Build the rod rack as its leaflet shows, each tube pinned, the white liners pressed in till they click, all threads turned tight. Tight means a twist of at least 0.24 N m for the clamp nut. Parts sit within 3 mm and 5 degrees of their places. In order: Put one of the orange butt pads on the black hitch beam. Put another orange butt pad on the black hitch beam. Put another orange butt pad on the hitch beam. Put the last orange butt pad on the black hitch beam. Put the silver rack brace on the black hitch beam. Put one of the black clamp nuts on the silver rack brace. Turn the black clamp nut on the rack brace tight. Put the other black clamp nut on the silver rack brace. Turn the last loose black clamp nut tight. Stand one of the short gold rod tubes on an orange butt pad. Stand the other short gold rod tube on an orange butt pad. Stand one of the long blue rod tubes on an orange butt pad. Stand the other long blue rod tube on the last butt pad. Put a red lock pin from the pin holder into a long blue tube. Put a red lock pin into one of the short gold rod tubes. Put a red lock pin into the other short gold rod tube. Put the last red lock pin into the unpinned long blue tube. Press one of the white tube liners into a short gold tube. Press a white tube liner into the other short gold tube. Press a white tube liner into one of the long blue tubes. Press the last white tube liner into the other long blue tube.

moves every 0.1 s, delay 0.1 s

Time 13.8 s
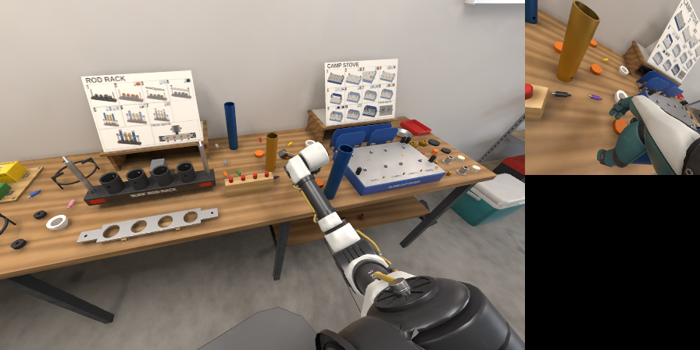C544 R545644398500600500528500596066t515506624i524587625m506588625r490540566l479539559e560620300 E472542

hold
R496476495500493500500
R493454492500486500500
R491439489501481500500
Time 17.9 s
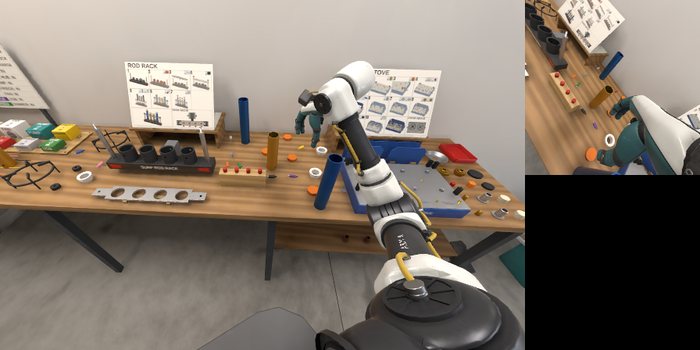C544 R537588387500600500464500593066t515506624i524587625m506588625r490540566l479539560e575595316 E472542

B475459534
B474458535
B474458535
B474457535
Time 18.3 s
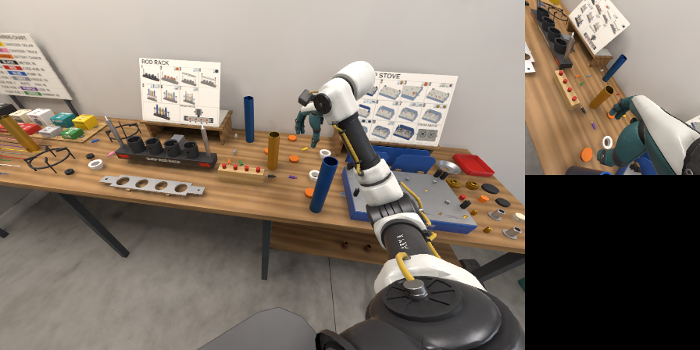C544 R537588387500600500464500593066t515506624i524587625m506588625r490540566l479539560e575595316 E472542

B474457536
B473456537
B473456537
B473456536
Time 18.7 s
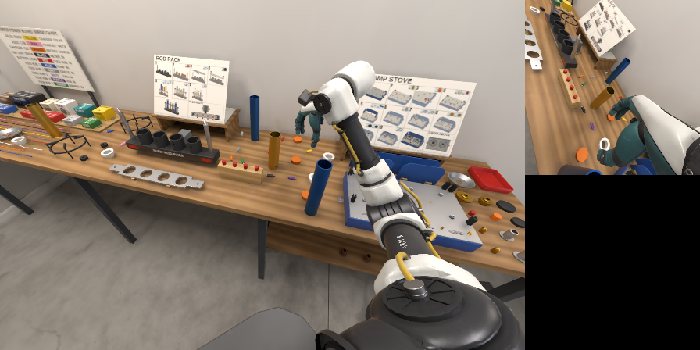C544 R537588387500600500464500593066t515506624i524587625m506588625r490540566l479539559e575595316 E472542

B473456536
B473457536
B473457536
B473457536
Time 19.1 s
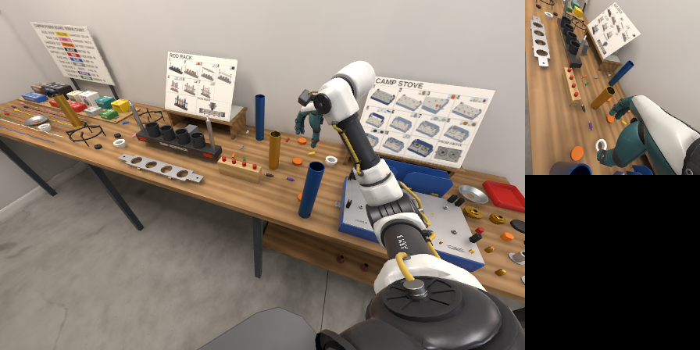C544 R537588387500600500464500593066t515506624i524587625m506588625r490540566l479539560e574595316 E472542

B474457536
B474458535
B475459534
B475460533
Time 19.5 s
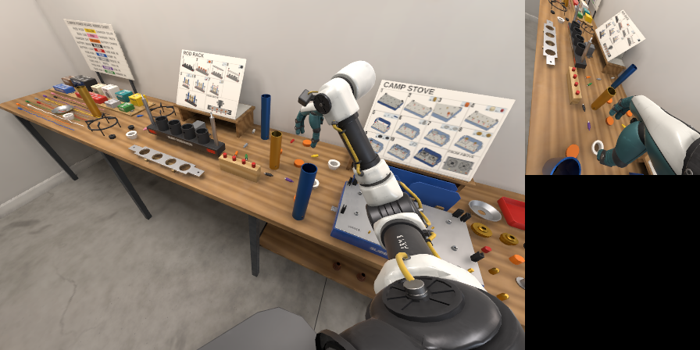C544 R537588387500600500464500593066t515506624i524587625m506588625r490540566l479539560e574595316 E472542

B476460533
B476462532
B477463531
B477464530
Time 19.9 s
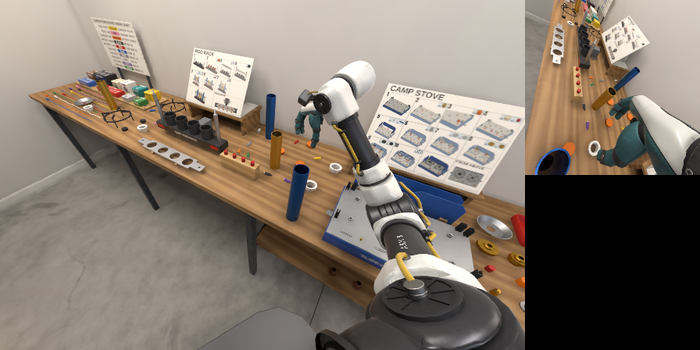C544 R537588387500600500464500593066t515506624i524587625m506588625r490540566l479539560e574595316 E472542

B478465529
B479467528
B481469526
B482470525
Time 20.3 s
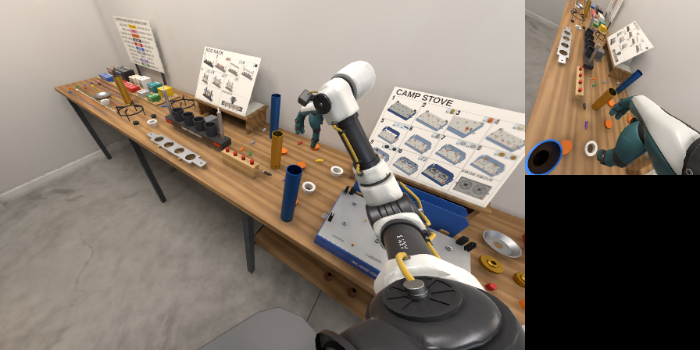C544 R536588387500600500464500593066t515506624i524587625m506588625r490540566l479539560e574595316 E472542

B482471524
B483473523
B484476520
B486478519
